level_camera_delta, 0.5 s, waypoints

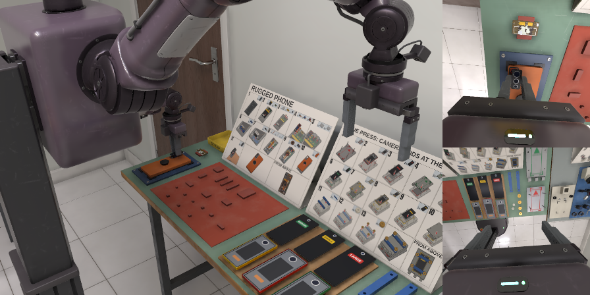R 254 385 723, 0 100 0, 57 0 -82, 110. L -213 791 1489, 0 100 -1, 57 -1 -82, 21. Base. Camera 838, -3 47 88, 100 6 0

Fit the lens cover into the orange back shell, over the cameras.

R500500500 L496500505500499501492 B500500500
